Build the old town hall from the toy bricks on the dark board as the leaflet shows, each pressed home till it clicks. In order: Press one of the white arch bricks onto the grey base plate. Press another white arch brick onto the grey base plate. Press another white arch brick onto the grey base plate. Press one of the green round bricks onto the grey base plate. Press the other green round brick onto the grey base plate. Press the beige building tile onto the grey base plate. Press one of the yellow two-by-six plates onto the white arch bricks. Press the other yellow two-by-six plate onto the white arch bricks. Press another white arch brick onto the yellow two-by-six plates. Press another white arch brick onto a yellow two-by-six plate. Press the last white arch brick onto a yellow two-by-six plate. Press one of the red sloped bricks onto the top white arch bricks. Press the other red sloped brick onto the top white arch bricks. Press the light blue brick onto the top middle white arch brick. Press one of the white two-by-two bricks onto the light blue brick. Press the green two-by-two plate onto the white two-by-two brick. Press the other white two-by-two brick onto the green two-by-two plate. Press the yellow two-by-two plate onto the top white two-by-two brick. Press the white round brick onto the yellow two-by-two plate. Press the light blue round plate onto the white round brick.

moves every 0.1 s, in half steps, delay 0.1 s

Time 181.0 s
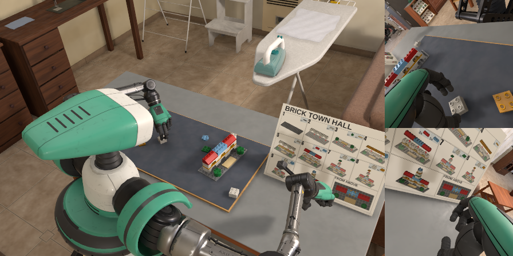C540 R580761453500600500588500547019t517523606i517570608m506543574r490540566l479539560e525708363 L439772572500600500454500589043t515482624i524424625m506424625r490460566l479461559e366709547

L498524499
L500522500
L500518500
L500510500t500498500i500502500m500502500
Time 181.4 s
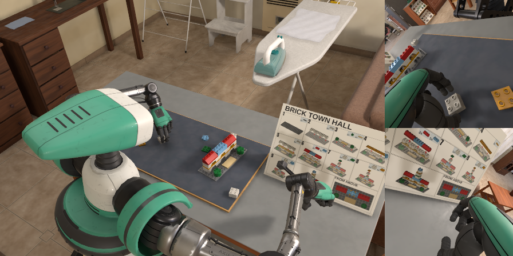C540 R580761453500600500588500547019t517523606i517570608m506543574r490540566l479539560e525708363 L439776573500600500454500589043t515482624i524424625m506424625r490460566l479461559e367710547

Lt500492500i500508500m500508500
Lt500489500i500511500m500512500
Lt500490500i500511500m500512500
Lt500497501m500504500
